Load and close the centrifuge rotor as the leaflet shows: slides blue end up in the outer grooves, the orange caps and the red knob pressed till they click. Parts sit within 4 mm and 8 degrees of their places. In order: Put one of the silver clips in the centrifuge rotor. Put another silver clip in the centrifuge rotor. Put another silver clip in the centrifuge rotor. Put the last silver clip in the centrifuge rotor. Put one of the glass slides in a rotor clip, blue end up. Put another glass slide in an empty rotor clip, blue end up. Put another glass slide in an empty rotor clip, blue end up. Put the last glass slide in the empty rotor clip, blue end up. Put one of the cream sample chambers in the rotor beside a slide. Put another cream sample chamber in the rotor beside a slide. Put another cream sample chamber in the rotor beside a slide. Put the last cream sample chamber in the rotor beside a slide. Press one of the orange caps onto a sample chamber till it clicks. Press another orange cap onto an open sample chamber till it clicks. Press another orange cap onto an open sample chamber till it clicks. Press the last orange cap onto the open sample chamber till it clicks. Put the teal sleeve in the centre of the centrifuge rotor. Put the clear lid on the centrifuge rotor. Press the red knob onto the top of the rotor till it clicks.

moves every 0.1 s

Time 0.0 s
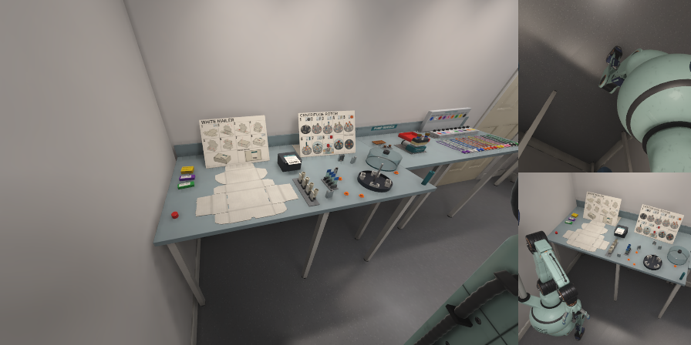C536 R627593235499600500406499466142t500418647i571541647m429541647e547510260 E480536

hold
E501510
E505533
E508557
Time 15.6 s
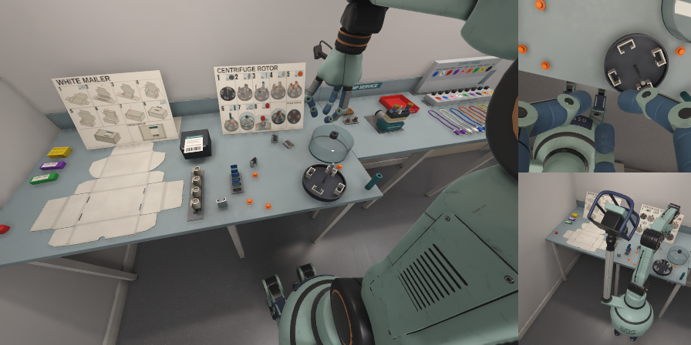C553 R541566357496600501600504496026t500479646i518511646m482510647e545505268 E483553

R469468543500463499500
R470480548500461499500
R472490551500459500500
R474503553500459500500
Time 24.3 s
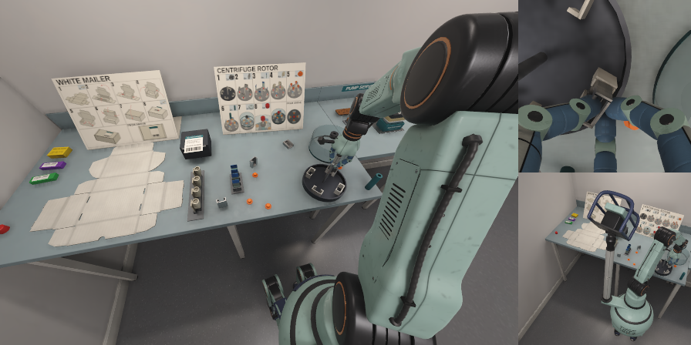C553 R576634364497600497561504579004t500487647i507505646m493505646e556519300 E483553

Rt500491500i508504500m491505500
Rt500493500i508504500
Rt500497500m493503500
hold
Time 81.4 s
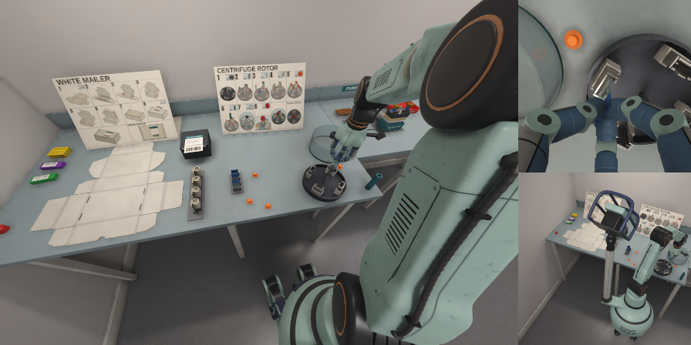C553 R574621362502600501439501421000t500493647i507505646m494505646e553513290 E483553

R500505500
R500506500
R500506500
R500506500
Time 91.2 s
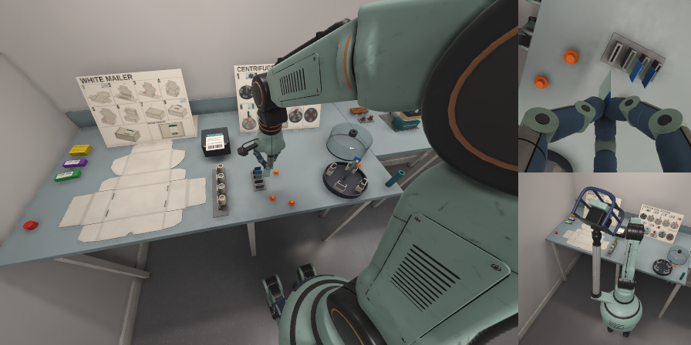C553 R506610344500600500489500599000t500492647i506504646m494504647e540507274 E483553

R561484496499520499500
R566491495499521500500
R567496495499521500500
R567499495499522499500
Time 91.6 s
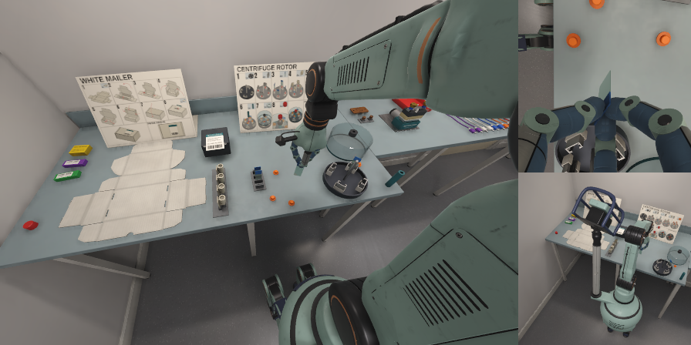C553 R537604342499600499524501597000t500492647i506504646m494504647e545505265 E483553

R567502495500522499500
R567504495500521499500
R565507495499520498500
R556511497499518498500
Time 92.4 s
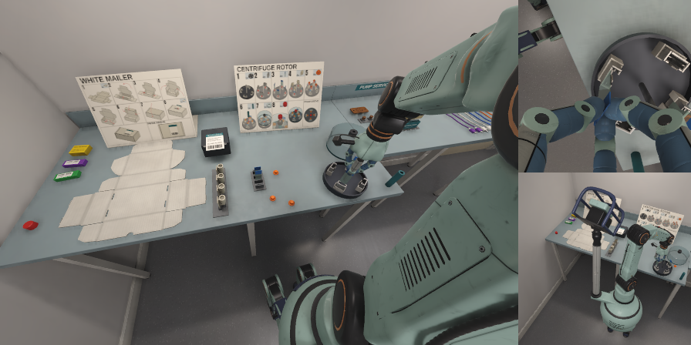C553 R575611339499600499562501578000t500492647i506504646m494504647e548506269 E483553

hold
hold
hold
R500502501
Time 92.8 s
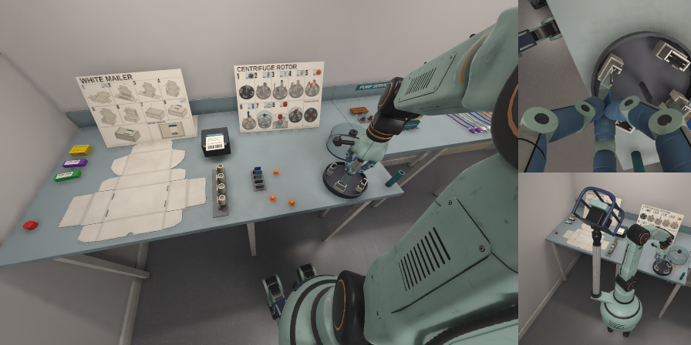C553 R576612339499600499562501578000t500492647i506504646m494504647e548506270 E483553

R501504502499499500500
R502505502
R502505502499499500500
R502504503499499501500
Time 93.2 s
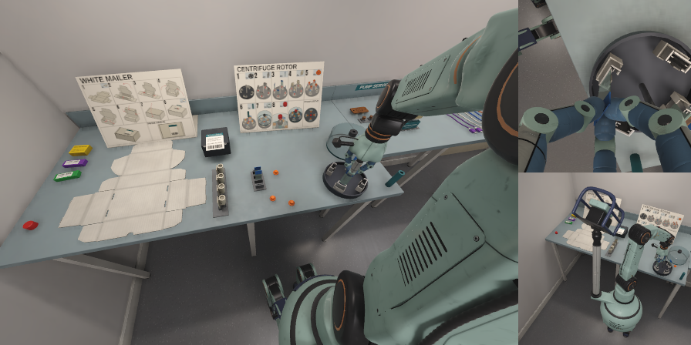C553 R576613340499600498561502579000t500492647i506504646m494504647e549506272 E483553

R502504503
R502505503499500500500
R501505501499500500500
R501505500
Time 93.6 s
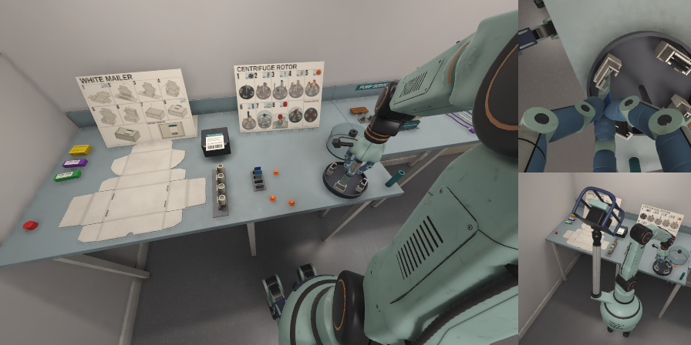C553 R577616341498600496561504579000t500492647i506504646m494504647e550507275 E483553

R500506500
R500506500
R500506500
R500506500
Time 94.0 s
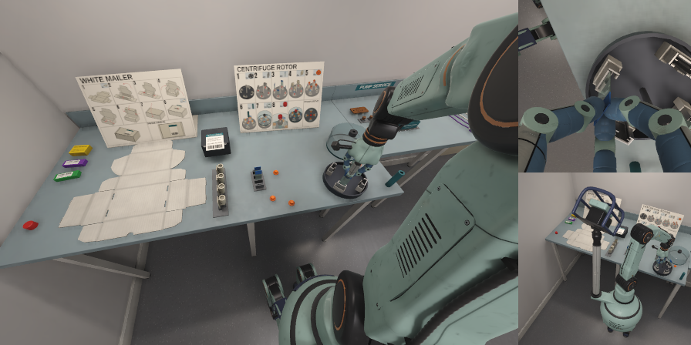C553 R577618341498600496561504579000t500492647i506504646m494504647e550507276 E483553

R500506500
R500505500
R500505500
R500506500
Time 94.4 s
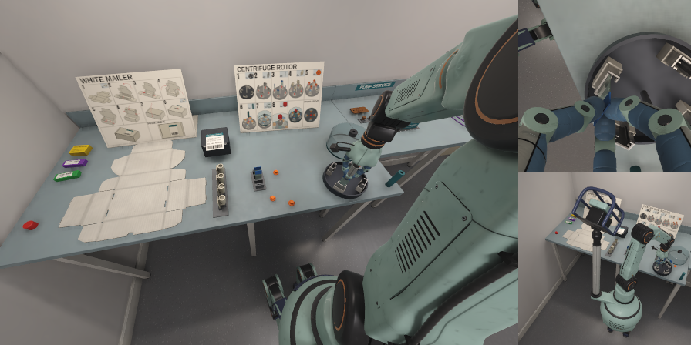C553 R577621341498600496561504579000t500492647i506504646m494504647e551508277 E483553

R500506500
R500505500
R500506500
R500506500
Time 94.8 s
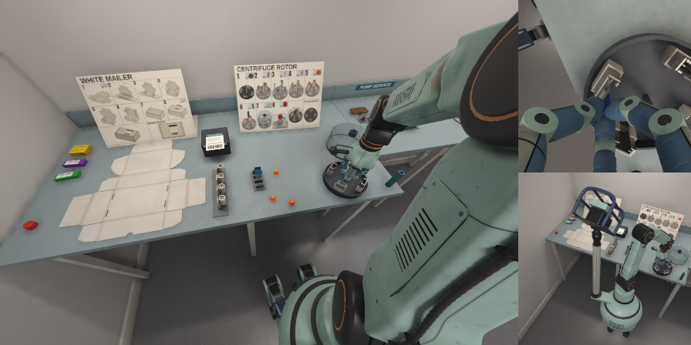C553 R577623341498600496561504579000t500492647i506504646m494504647e551508279 E483553

R500505500
R500505500
R500506500
R500504500
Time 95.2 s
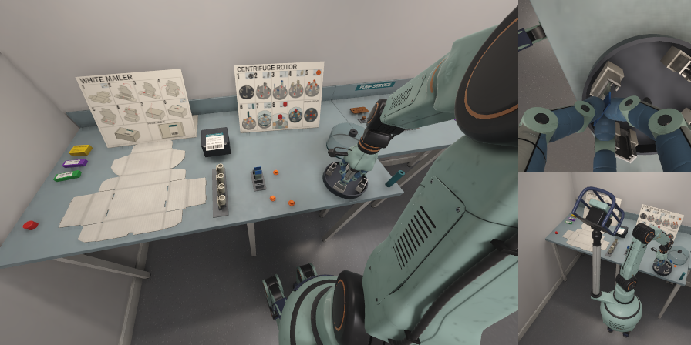C553 R577625341498600496561504579000t500492647i506504646m494504647e552509280 E483553

R500502500i490492493m509491493
hold
hold
Rt500506497i493495495m506494496
Rt500502499i498498499m502498499
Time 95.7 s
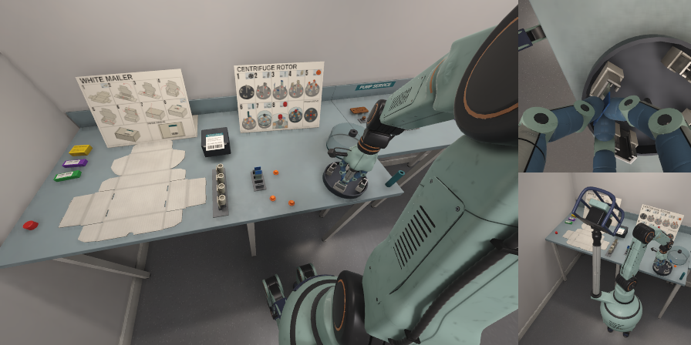C553 R577626341498600496561504579000t500491647i506504646m494503647e552509280 E483553

R500500500t500499500i501501500m499501500
Rt500497500i503502500m497502500
Rt500495500i504503500m494503500
Rt500493499i506503500m493504500
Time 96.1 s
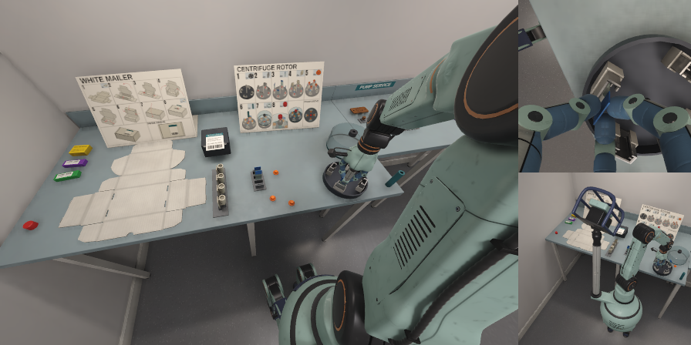C553 R577626341498600496561504579009t500486647i510506646m490506647e552509280 E483553

Rt500495499
Rt500498500
R500498500
R500488500
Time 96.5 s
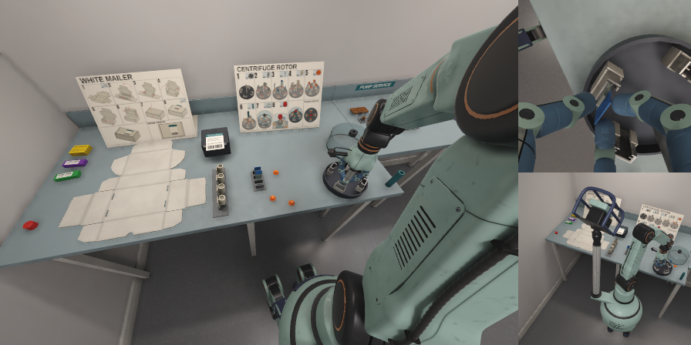C553 R577626341498600496561504579017t500483647i514508646m486508647e552509280 E483553

R495479500500498500500
R477476503500493500500
R458480506501487500500
R446487507501484500500
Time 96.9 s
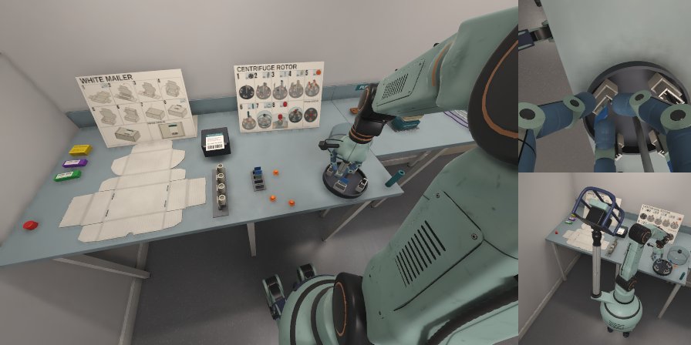C553 R567617342499600497552503585017t500483647i514508646m486509647e548507274 E483553

R440493507500482500500
R437497507500481500500
R438499508501481501500
R437500508501481501500
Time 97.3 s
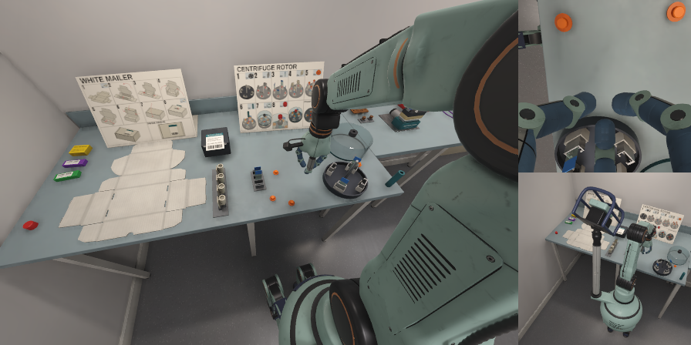C553 R541614345501600498527502596017t500483647i514508646m486509647e545507273 E483553

R438501508501481501500
R437503508501481501500
R439505508501481501500
R445506507501483501500
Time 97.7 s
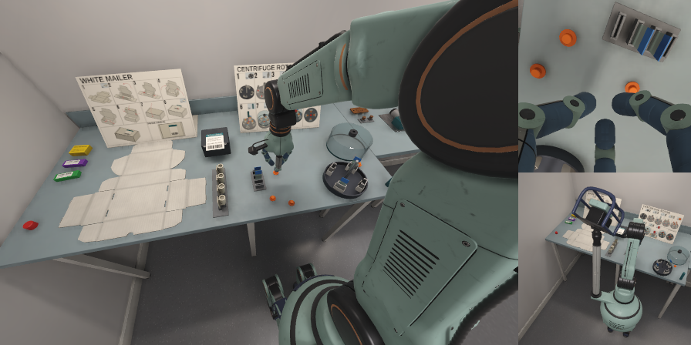C553 R511616349502600499495501600017t500483647i514508646m486509647e539509279 E483553

R455507506501486502500
R468509504500490502500
R480509503500494501500
R491506501
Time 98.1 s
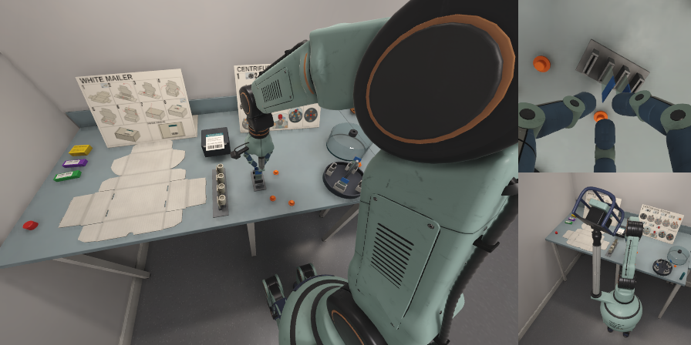C553 R499619351501600500482500598017t500483647i514508646m486509647e534512284 E483553

hold
hold
hold
R500504502
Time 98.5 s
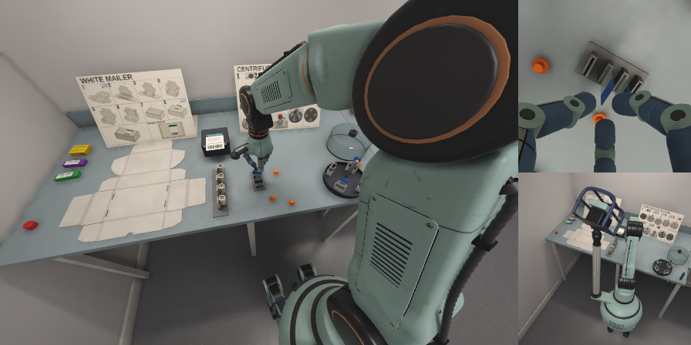C553 R499619350500600500482500598017t500483647i514508646m486509647e534512285 E483553

R500508504
R500510504
R499510502
R500514500
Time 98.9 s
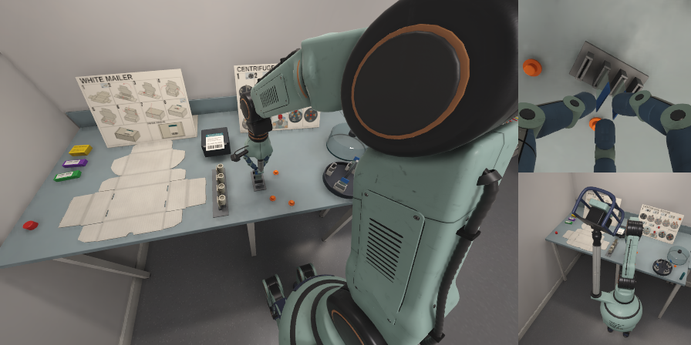C553 R499624352500600500482500598017t500483647i514508646m486509647e533513287 E483553

R500517500
R500512500
hold
hold
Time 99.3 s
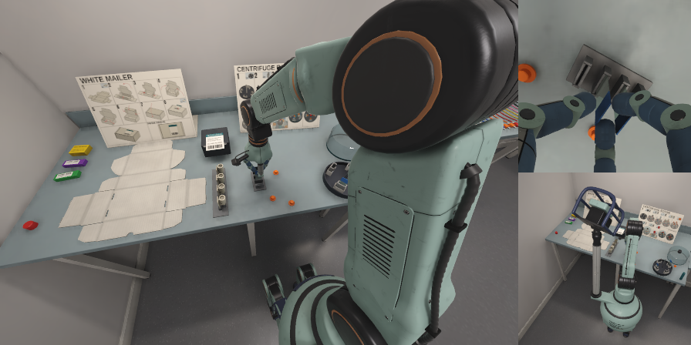C553 R499628352500600500482500598017t500483647i514508646m486509647e532515289 E483553

hold
hold
Rt500506500i496498500m505497500
hold
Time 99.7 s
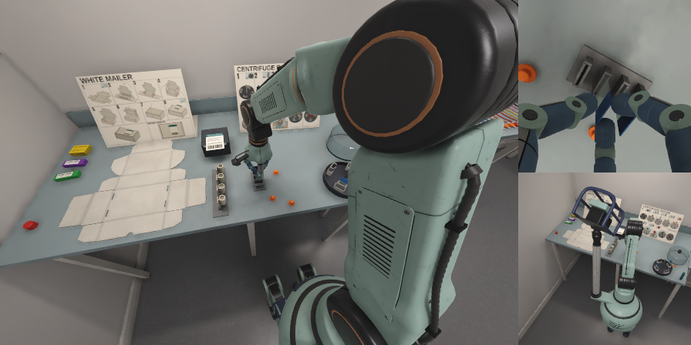C553 R499628352500600500482500598012t500486647i512507647m488507647e532515289 E483553

Rt500506500i496498500m505497500
Rt500506500i496497500m505497500
Rt500506500i496497500m505497500
Rt500501499i495497500m501499499
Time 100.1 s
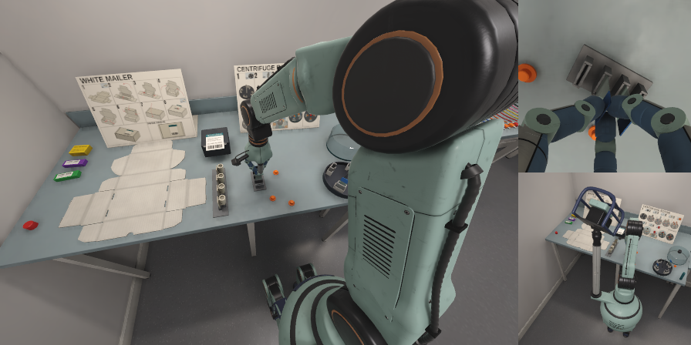C553 R499628352500600500482500598003t500491648i509505647m492505648e532515289 E483553

Rt500504498i497498498m504497497
Rt500507496i494496495m507494495
Rt500511494i491494493m511492493
Ri491493493
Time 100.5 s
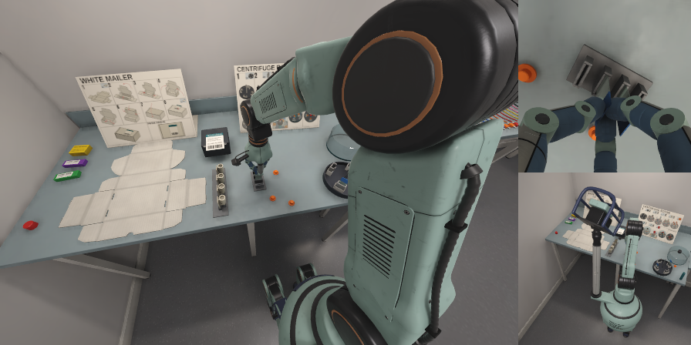C553 R499628352500600500482500598000t500492647i507505646m494505646e532515289 E483553

R500498500i491493494
R500488500
R501474500
R507459501500506500500
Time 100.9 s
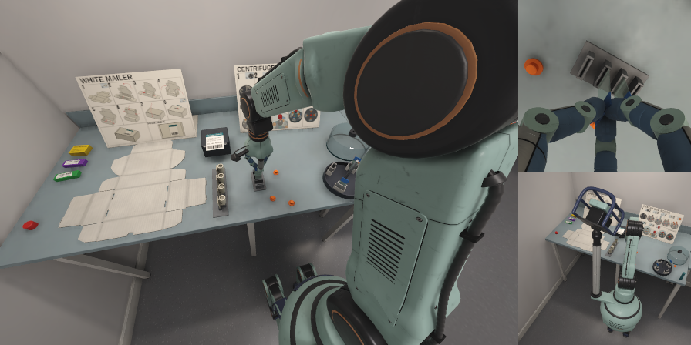C553 R499620352500600500483500599000t500492647i507505646m494505646e533513286 E483553

R516450503500514500500
R529457504500526500500
R540468506499537500500
R546478507499542500500
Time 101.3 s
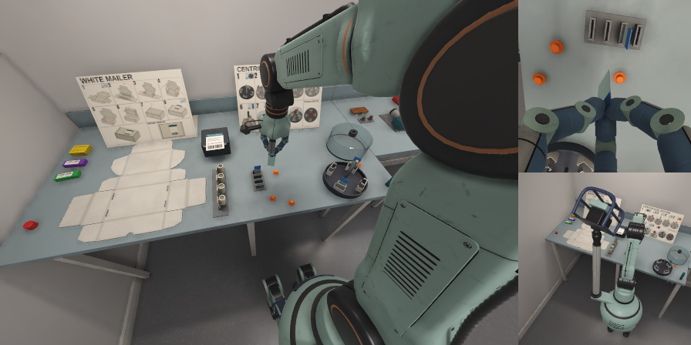C553 R513603354500600500528500596000t500492647i507505646m494505646e539509278 E483553

R549484508499544500500
R549490507499544500500i492493495m509491494
R549493508500545499500
R549497508500545499500
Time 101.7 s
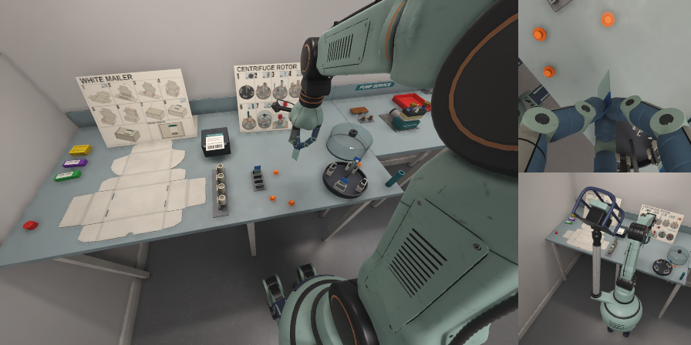C553 R535599357499600499582501558000t500492647i507504646m494504646e543508276 E483553

R549500508500545500500
R550503507499546500500
R549506507499544500500
R549510508500544499500
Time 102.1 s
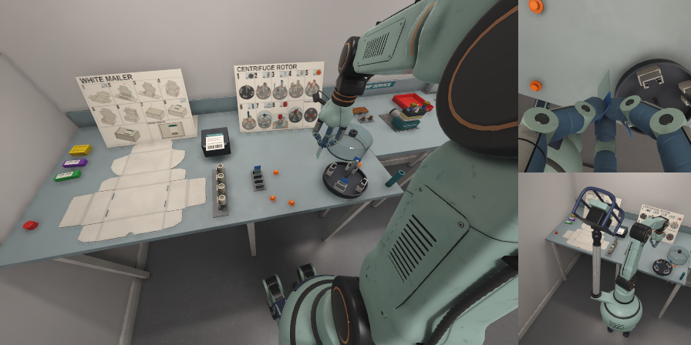C553 R556600360498600499600502493000t500492647i507504646m494504646e547508279 E483553

R547514508500543499500
R541520506500538499500i492492494m508491494
R534525505500532499500
R521525503501520500500
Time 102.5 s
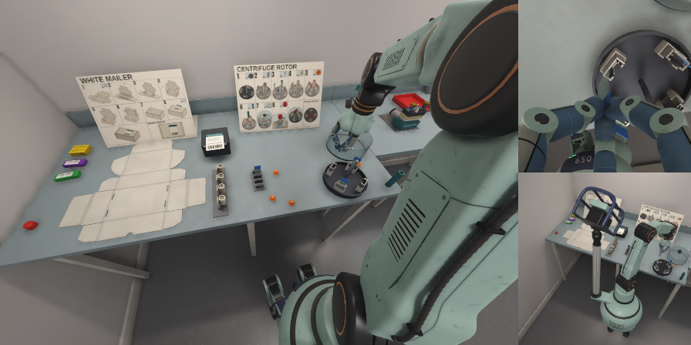C553 R573609363498600500582502443000t500492647i507504646m494504646e551511286 E483553

R510520502501509500500
R504511501500504499500
R501504500500501499500
hold
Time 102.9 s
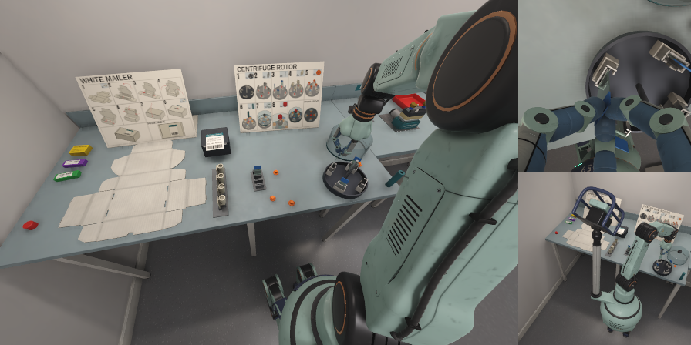C553 R575614363498600501579502438000t500492647i507504646m494504646e553512289 E483553

hold
R499500500
R499502500i493492495
R499504499499500499500
R500506499
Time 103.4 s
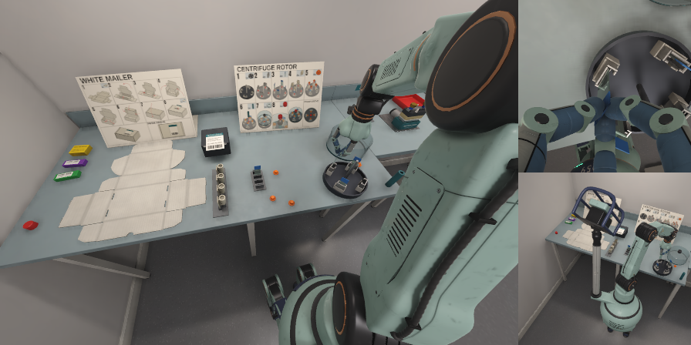C553 R574615363499600500579501439000t500492647i507504646m494504646e553512289 E483553

R500506500
R500506500
R500505500
R500505500
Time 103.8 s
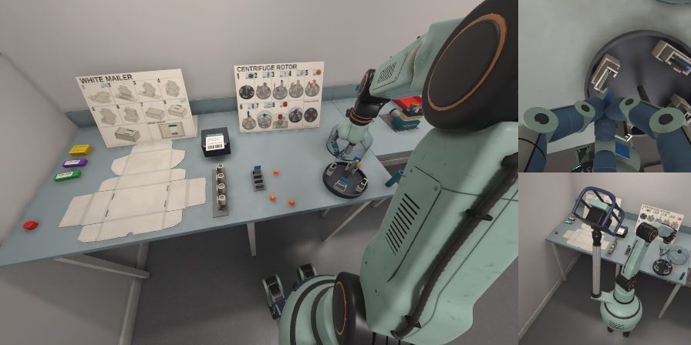C553 R574617363499600500579500439000t500492647i507504646m494504646e553513290 E483553

R500506500
R500506500
R500505500
R500506500
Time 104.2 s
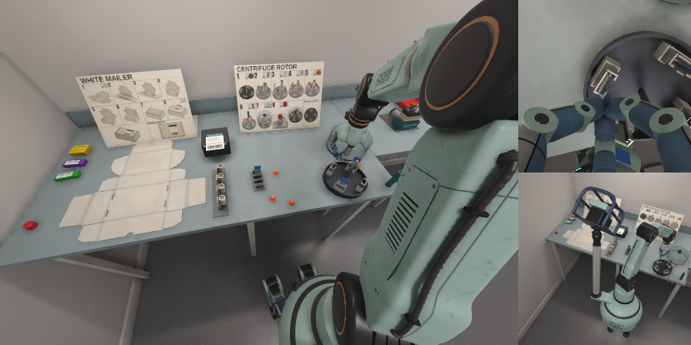C553 R574619363499600500579500439000t500492647i507504646m494504646e553514291 E483553

R500506500t500511495i494492495m507491495
R500506500
R500506500
R500506500
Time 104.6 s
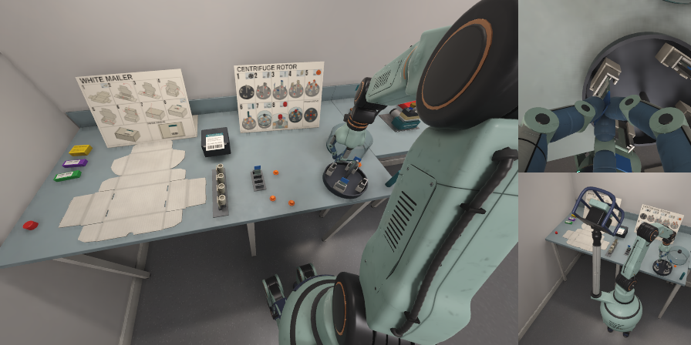C553 R574622363499600500579500439000t500491647i507504646m494504647e553514292 E483553

R500505500
R500505500
R500505500
R500506500
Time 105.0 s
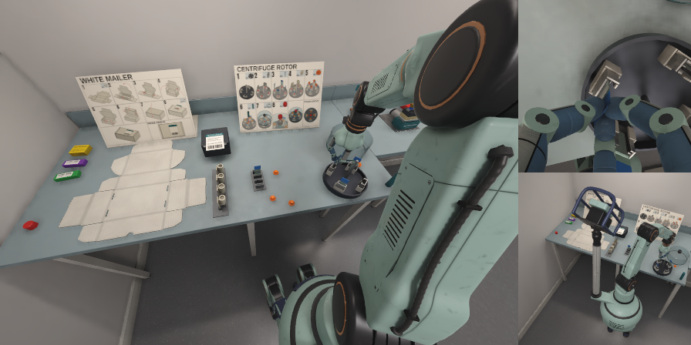C553 R574625363499600500579500439000t500491647i507504646m494504647e554515293 E483553

R500505500
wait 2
Rt500509495i495494496m505493496
Rt500504499i498498499m502497499
Rt500499500i501500500m499500500
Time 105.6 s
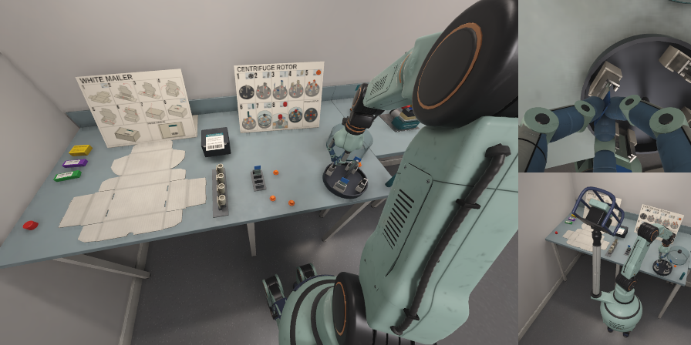C553 R574626363499600500579501439000t500491647i507504646m494504647e554515294 E483553

Rt500497500i503501500m497501500
Rt500495500i504502500m496502500
Rt500492499i508504500m491504500
Rt500494499i506503500m493504500
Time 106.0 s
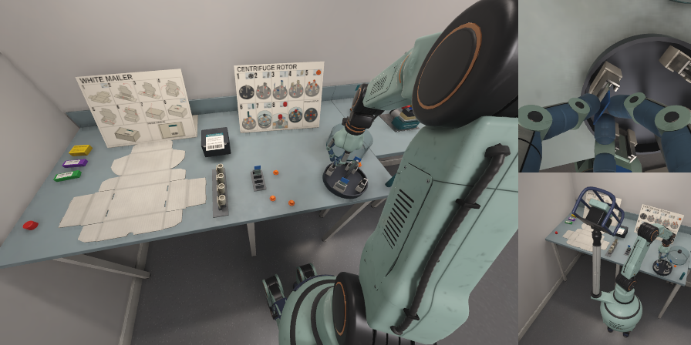C553 R574626363499600500579500439011t500485647i511506646m490506647e554515294 E483553

Rt500498499i503502500m496502500
R500498500
R500489500
R498478500500499500500
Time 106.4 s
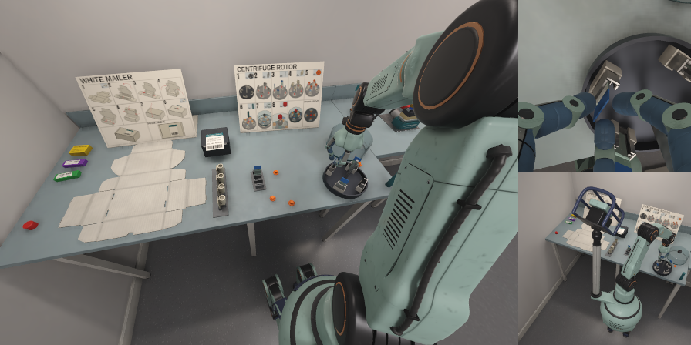C553 R574624363499600500579500439017t500483647i514508646m486508647e554515293 E483553

R483476499500485500500
R465481498500469500500
R454487497500459500500
R450493496500456500500
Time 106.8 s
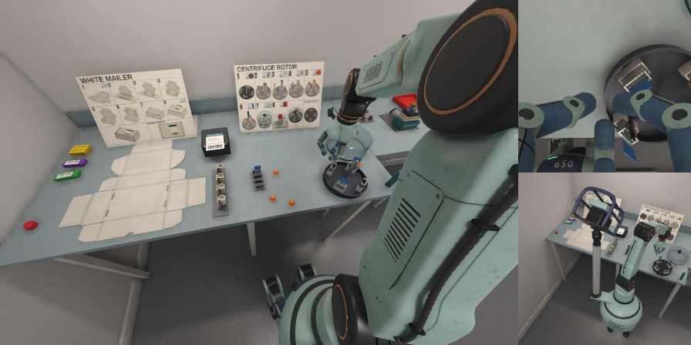C553 R562616362500600500596500474017t500483646i514508646m486508647e549512287 E483553

R449496496500454500500
R449497497500454500500
R449499497500454500500
R449500496500454500500
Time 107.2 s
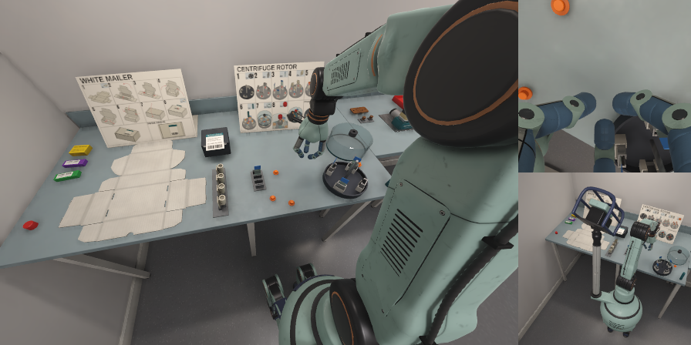C553 R542614361501600500594500534017t500483646i514508646m486508647e544511284 E483553

R449501496500454501500
R450501497500455501500
R449503497500454500500
R450504497500454500500
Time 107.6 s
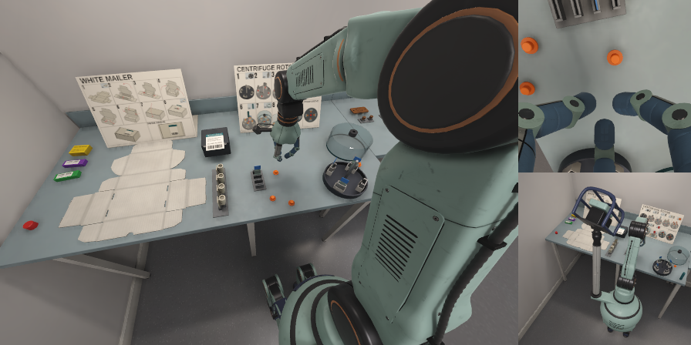C553 R517615359501600500543499590017t500483646i514508646m486508647e538512285 E483553

R454505497500458501500
R460506497500464501500
R471507498500473501500
R481508499499482501500
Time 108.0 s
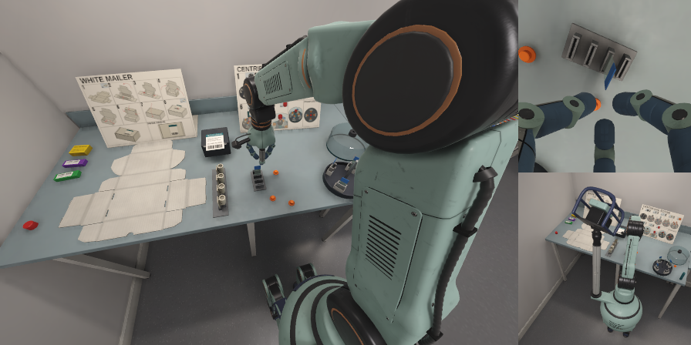C553 R500618358501600500489500599017t500483646i514508646m486508647e533514288 E483553

R491505499500492501500
R497503499500497500500
R500500499500500500500
hold
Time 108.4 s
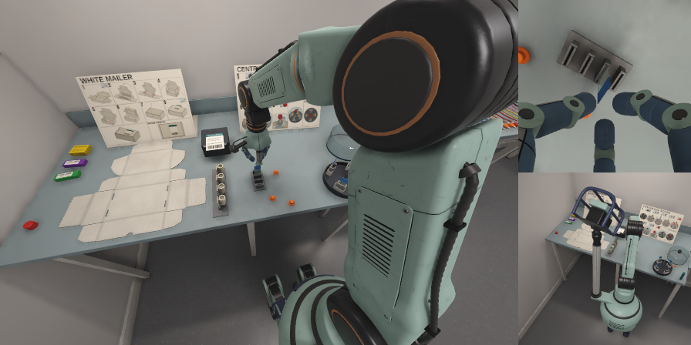C553 R498619357500600500481500598017t500483646i514508646m486508647e532515289 E483553

R501501500
R500508501
R499516501
R499520501
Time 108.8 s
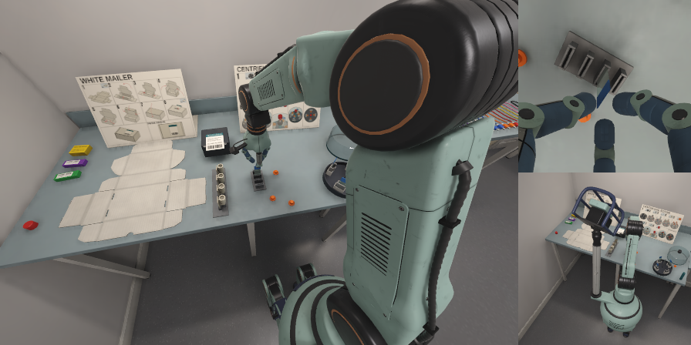C553 R498622358500600500482500598017t500483646i514508646m486508647e531516291 E483553

R500519500
R501512500
hold
R500500500
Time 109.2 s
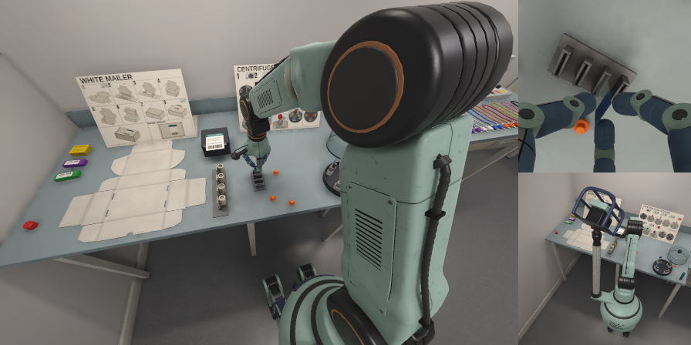C553 R498628358500600500482500598017t500483646i514508646m486508647e530517293 E483553

hold
Rt500505500i497498501m504498500
hold
Rt500505500i496498500m505497500
Rt500505500i495497500m505497500
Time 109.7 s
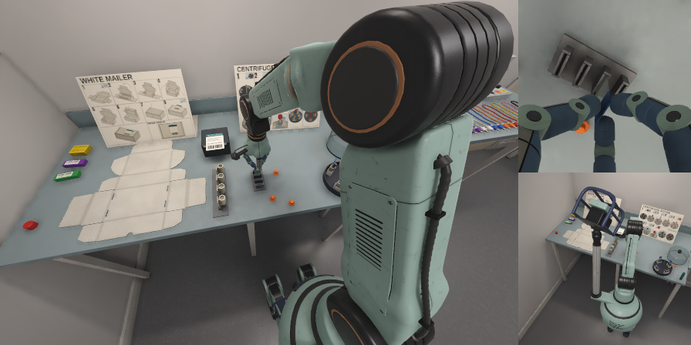C553 R498628358500600500482500598010t500487647i512507647m489507647e530517293 E483553

Rt500505500i495497500m505497500
Rt500505500i495497500m505497500
Rt500499499i494497499m501499499
Rt500504497i495497496m505496496
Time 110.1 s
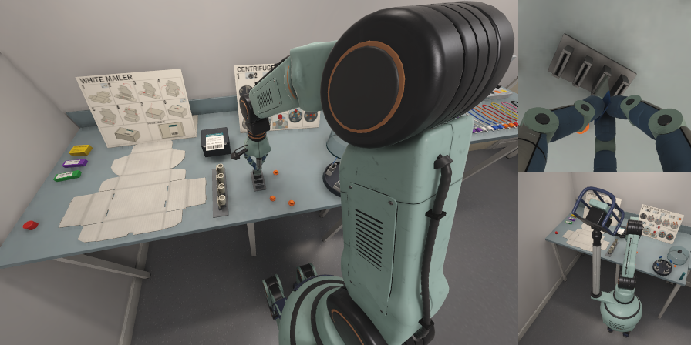C553 R498628358500600500482500598002t500490647i508505648m493505648e530517293 E483553

Rt500508496i492494494m509494494
Rt500511495i491494493m512493493
R500499500m511493493
R500489500i491493494
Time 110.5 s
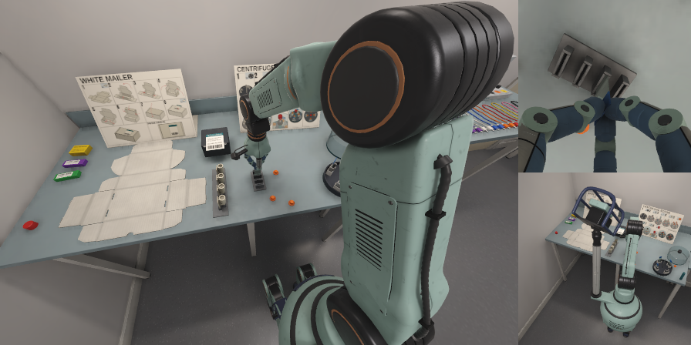C553 R498628358500600500482500598000t500492646i506504646m494504646e530517293 E483553

R501475500
R506460498500498500500i492493494
R515451497500496500500
R534459495500493500500
